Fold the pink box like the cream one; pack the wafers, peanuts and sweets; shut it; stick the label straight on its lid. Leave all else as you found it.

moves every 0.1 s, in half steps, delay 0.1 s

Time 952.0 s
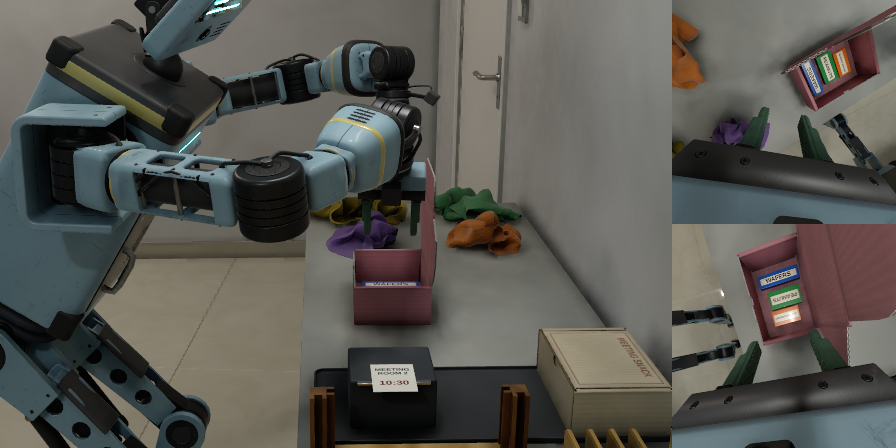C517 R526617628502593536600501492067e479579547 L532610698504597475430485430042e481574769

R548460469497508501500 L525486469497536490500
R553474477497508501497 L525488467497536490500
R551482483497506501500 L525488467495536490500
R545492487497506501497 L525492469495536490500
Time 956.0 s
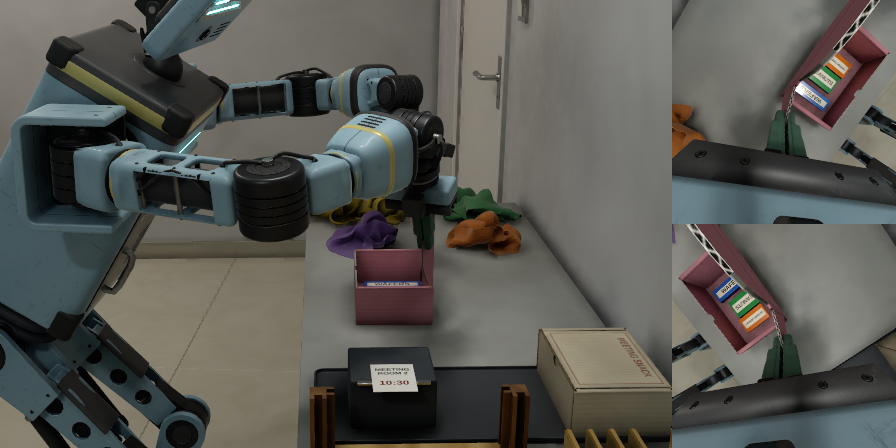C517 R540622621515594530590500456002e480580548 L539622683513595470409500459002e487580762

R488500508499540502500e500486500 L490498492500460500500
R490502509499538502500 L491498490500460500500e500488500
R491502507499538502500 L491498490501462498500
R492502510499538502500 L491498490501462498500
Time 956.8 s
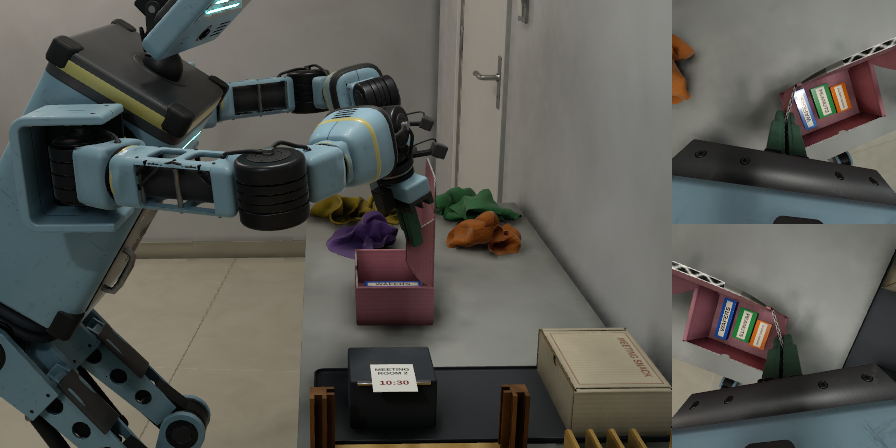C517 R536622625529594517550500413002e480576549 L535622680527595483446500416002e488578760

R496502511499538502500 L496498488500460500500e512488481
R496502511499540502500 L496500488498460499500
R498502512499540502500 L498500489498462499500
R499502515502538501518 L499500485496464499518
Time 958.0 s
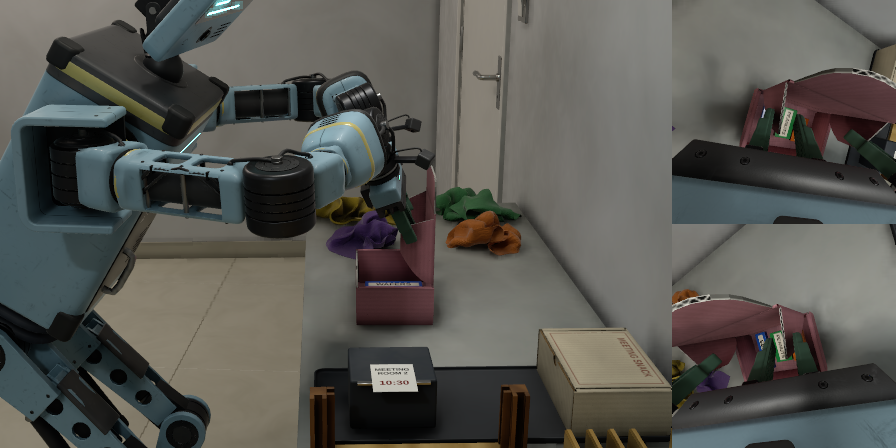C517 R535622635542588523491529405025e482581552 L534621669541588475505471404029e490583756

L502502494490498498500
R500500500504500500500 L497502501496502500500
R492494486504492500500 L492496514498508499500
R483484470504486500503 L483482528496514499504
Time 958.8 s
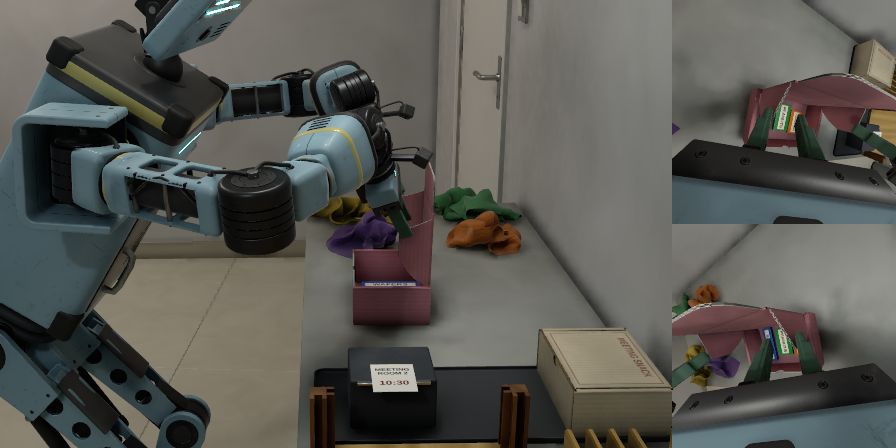C517 R532615627539584537500540408032e475581540 L531612674537585463496462408033e484580766

R534490461519500529500 L512410462501510530500e539444436
R535504470517502528500 L517416455501508530468e542448422
R530526488516500525500 L529440447500508528500
R527540502514500520500 L542468439502506524500
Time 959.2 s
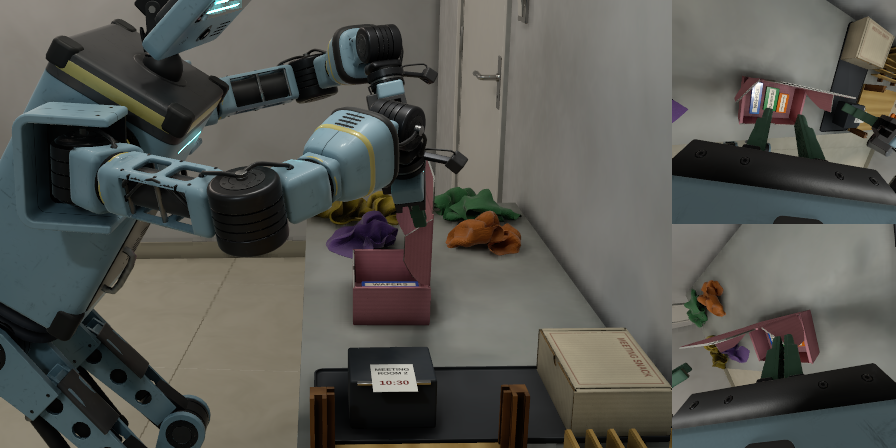C517 R538611619524585547493550414003e473581538 L532595669519591462496462408033e491569754

R523540507511502515500 L545486442502504518500
R515532506508502512500 L537500452500504513500
R507516503 L525510469499502508500
R502504501 L515514482
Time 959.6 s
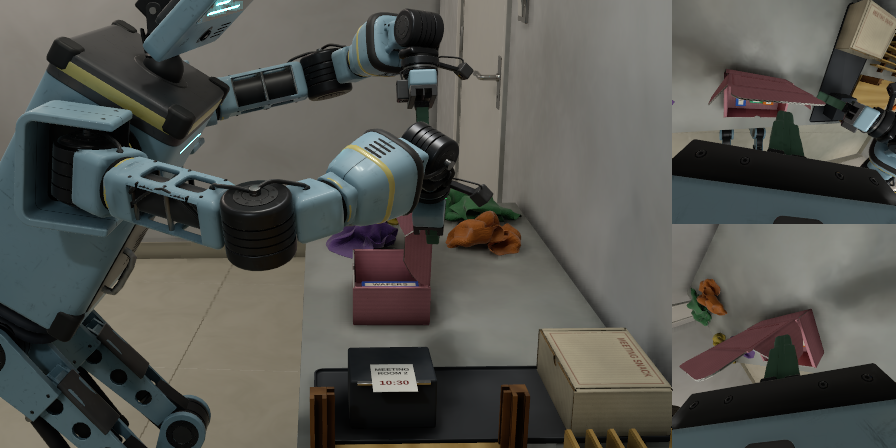C517 R543619619511582556484557420000e476587542 L541588655501593463498463407000e497566734

L508510495
L503504499500500500500
hold
hold
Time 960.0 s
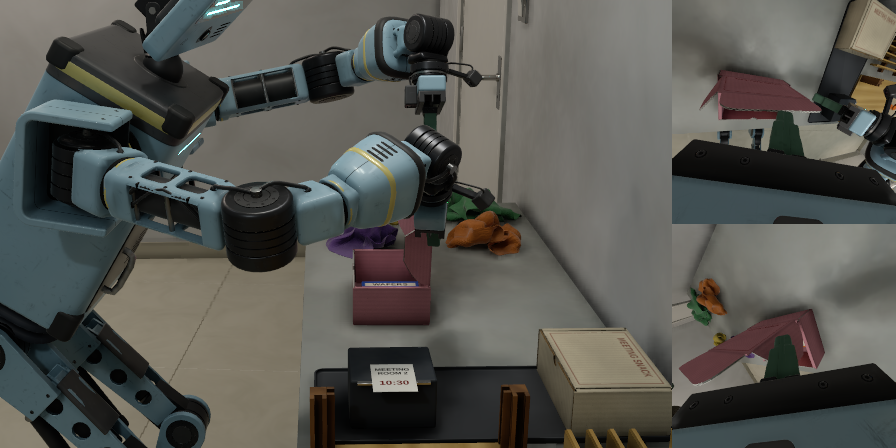C517 R543620619511582556484557420000e476588543 L543590653499593463498462407000e498567731

hold
hold
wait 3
L503518499
L501532496
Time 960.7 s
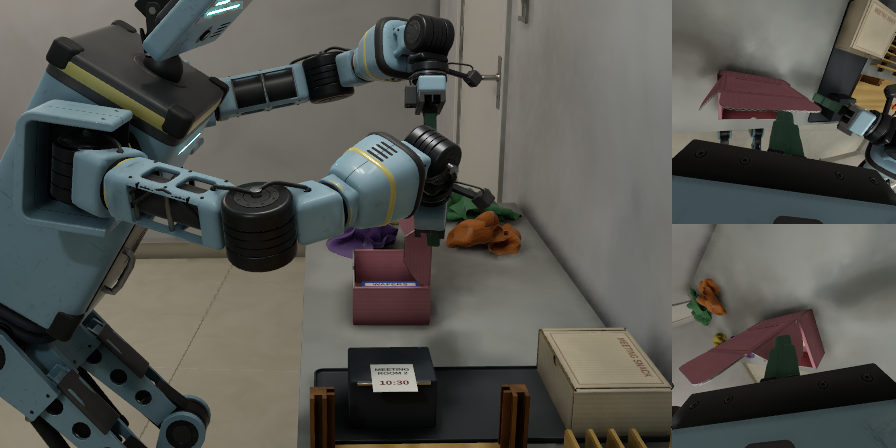C517 R543620619511582556484557420000e476588543 L543591653499593462498462407000e498567731

L493530497
L481516499
L470514501
L461518500e495502526
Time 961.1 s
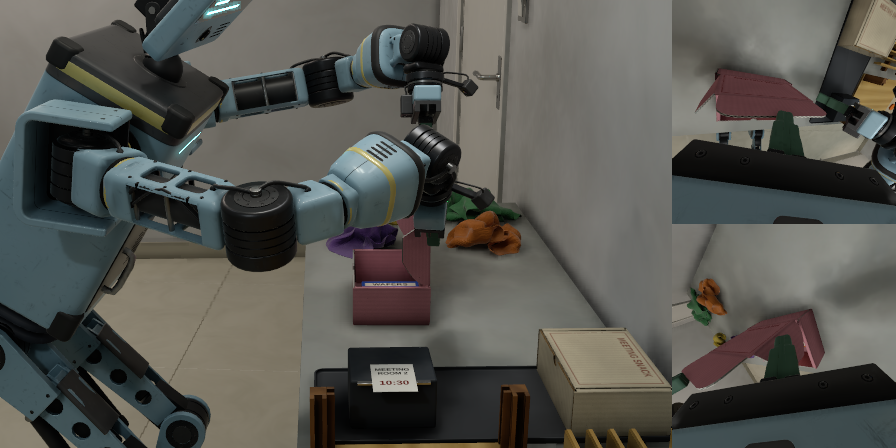C517 R543620619511582556484557420000e476588543 L540595653499593462498462408000e498569732

L451524499e493508529
L442530500e492514533
L444542500
L451552499
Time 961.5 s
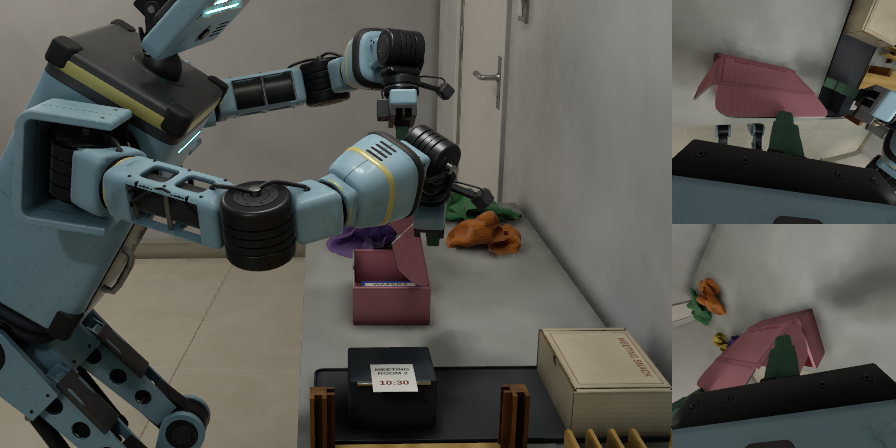C517 R543620619511582556484557420000e476588543 L529597653500592462498462408000e497570739

L464564499
L479564499
L489558500
L496554500
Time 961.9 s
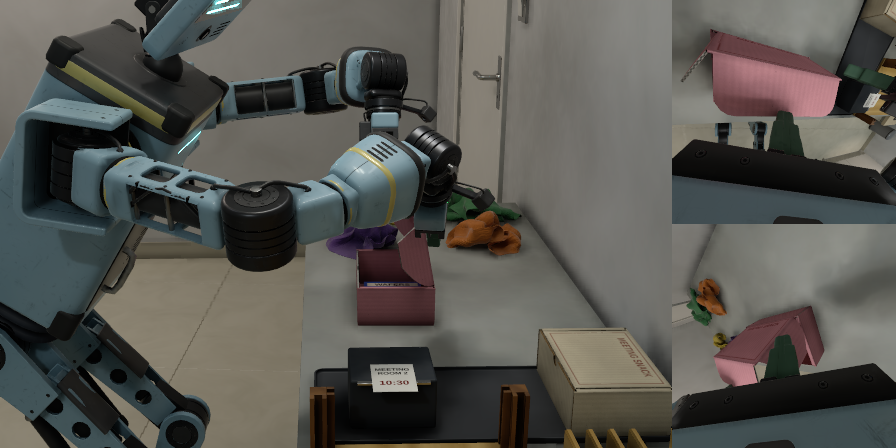C517 R543620619511582556484557420000e476587543 L522608653499593462498462407000e496576744

L506550500
L513538500
L513492500
L511444500e504464491
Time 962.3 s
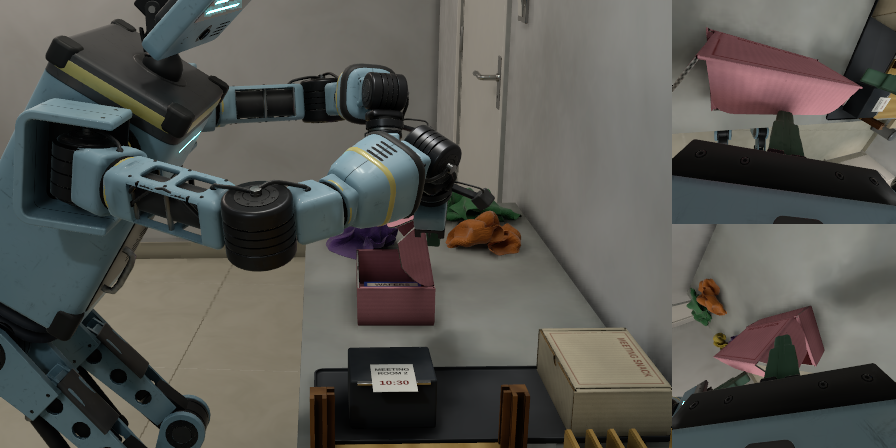C517 R543620619511582556484557420000e476587543 L523616653498593462498462407000e495581744

L515412501
L517410506
L517440541496498499500
L515478580492494499500
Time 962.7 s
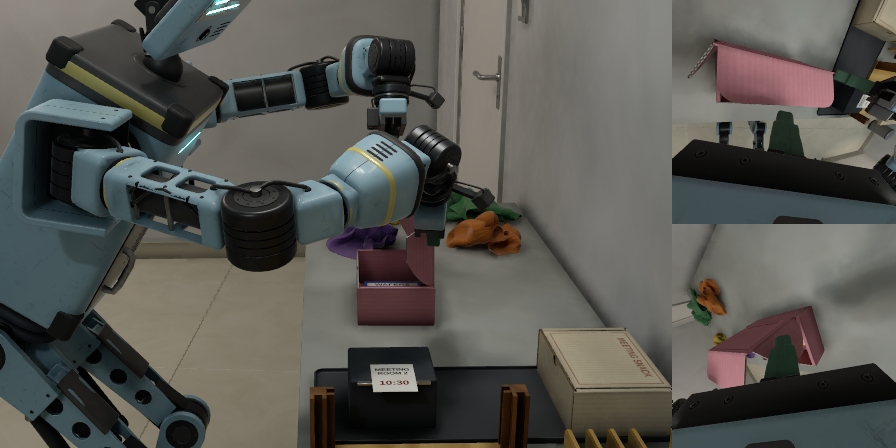C517 R543620619511582556484557420000e476587543 L526600653499593463498463407000e496572742

L515496602489492500500
L516502600489492500500e456514584
L529518588486488497500
L543536574484486498500
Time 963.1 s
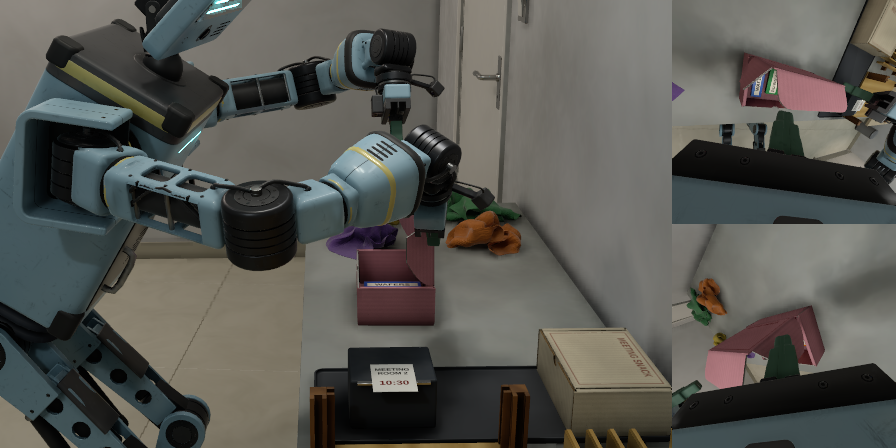C517 R543620619511582556484557420000e476587543 L530598675502589455504455411000e489575758

L552554554483486500500
L551562534484488498500
L537566516490492498500
L518562503496496499500
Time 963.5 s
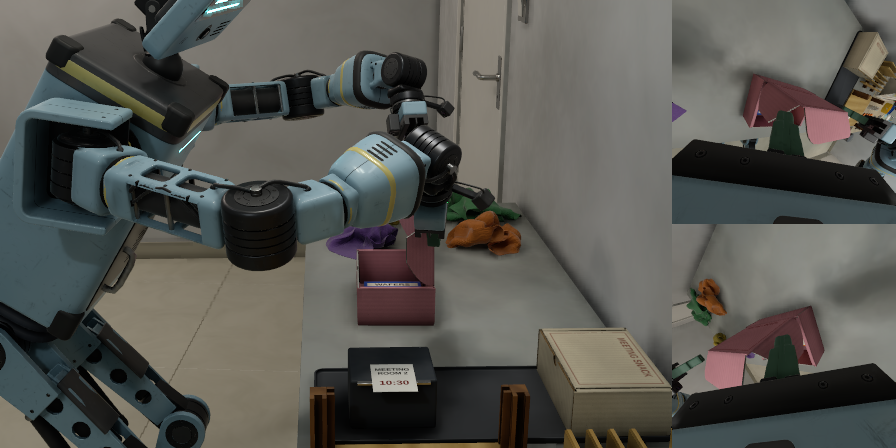C517 R543620619511582556484557420000e476587543 L540608684507583445511445417000e483583767

L508550497498498499500
L504538495
L503520499
L500508500
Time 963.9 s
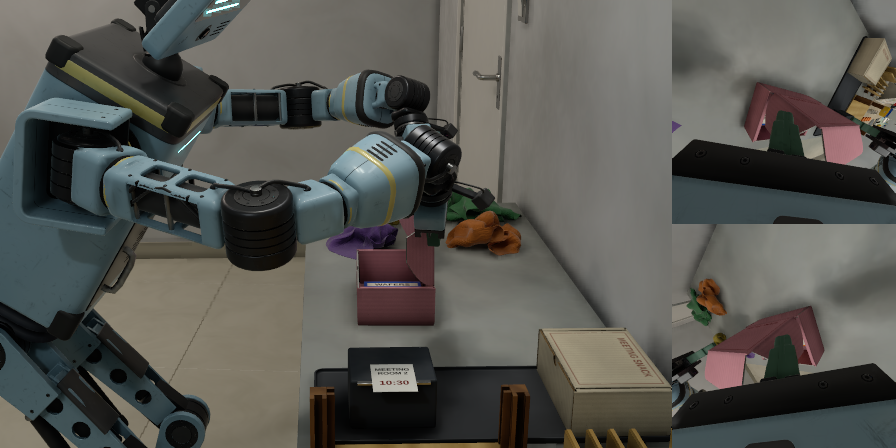C517 R543620619511582556484557420000e476587543 L543619684508582443512442419000e482589767

hold
hold
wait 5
R501500520 L500500477
R503500537 L500500455e519496477
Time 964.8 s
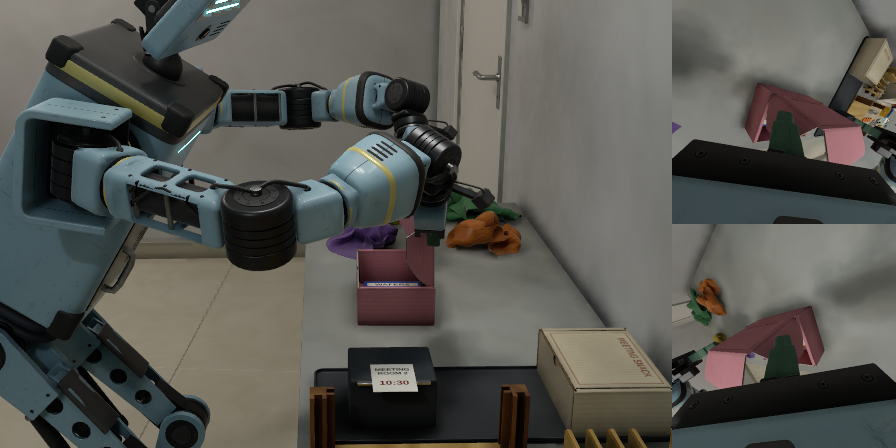C517 R543620619511582556484557420000e476587543 L543620684508582443512443419000e482589767

R502500541 L499500452e519494477
R500500534 L500500466
R499500530 L498500471
R501500526 L499500474
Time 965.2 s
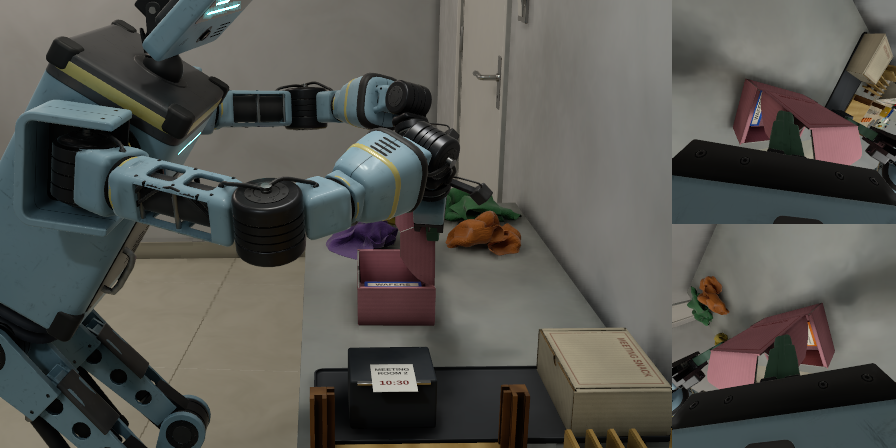C517 R544620627511582556484557419000e479587547 L543620675509582444512443419000e485589763

R499500521
L497500480
hold
hold
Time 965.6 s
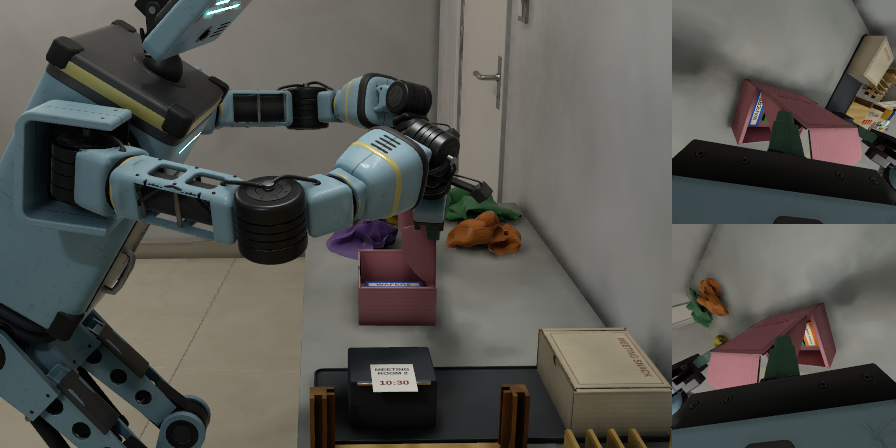C517 R544620627512583555483556419000e479587548 L543620675509583445513444418000e486588761

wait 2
R474506518 L473506481
R451512518 L451512484
R440522518e481512471 L440522484
R442530519e483512477 L442530483
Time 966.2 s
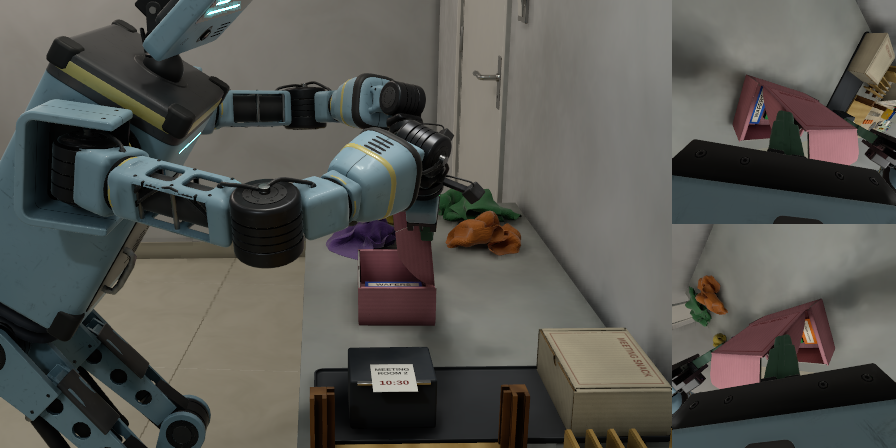C517 R540620627512583555483556419000e477588545 L538620675510583445513444418000e484589764

R448538519 L447538482
R452546518 L453544482
R459552517 L460552483
R466554517 L466554483
